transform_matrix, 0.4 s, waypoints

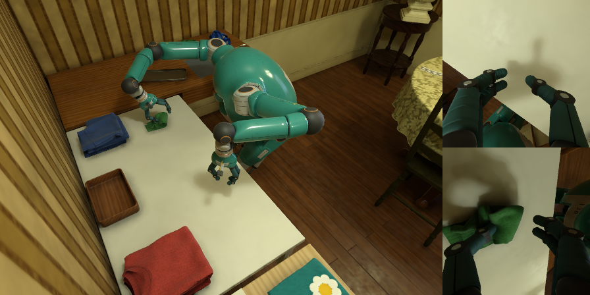R 445 -26 48, -51 -8 -86, -85 -14 51, 62, tips 0 -43 145, 12 36 147, -12 36 147. L 285 500 102, 0 -1 -100, 85 -52 1, 30, tips 0 24 146, 12 -23 146, -12 -23 147. Base. Camera 492 1160 958, -20 -68 -71, -96 29 -1
right matrix: 0.160 -0.848 -0.505 0.445 -0.987 -0.140 -0.078 -0.026 -0.005 0.511 -0.860 0.048; gripper: 0.062; thumb: 0.000 -0.043 0.145; index: 0.012 0.036 0.147; middle: -0.012 0.036 0.147
left matrix: 0.519 0.855 -0.002 0.285 0.855 -0.519 -0.013 0.500 -0.012 0.005 -1.000 0.102; gripper: 0.030; thumb: 0.000 0.024 0.146; index: 0.012 -0.023 0.146; middle: -0.012 -0.023 0.147
base: 0.000 0.000 0.000

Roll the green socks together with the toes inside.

right matrix: 0.078 -0.990 -0.115 0.427 -0.997 -0.079 -0.001 -0.027 -0.008 0.115 -0.993 0.041; gripper: 0.058; thumb: 0.000 -0.038 0.146
left thumb: 0.000 0.024 0.145
